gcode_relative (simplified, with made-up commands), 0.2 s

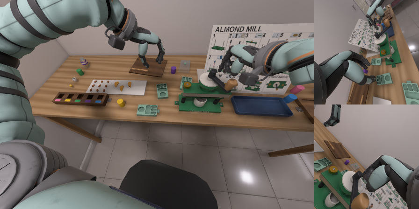R 497 -81 236, 27 22 -94, 87 35 33, 0, tips 18 37 68, 14 40 105, 5 37 62. L 463 141 253, 3 -2 -100, -73 68 -4, 30, tips 13 -18 104, 20 -61 105, 5 -61 105. Base. Head 17 46. Camera 171 24 471, 51 21 -84, 29 -96 -6

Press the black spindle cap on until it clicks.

T1 G91 G1 X-1.6 Y-15.6 Z19.0 A-1.5 B1.6 C0.4 S0.0
T2 G91 G1 X0.0 Y0.0 Z0.0 A0.0 B0.0 C0.0 S30.3
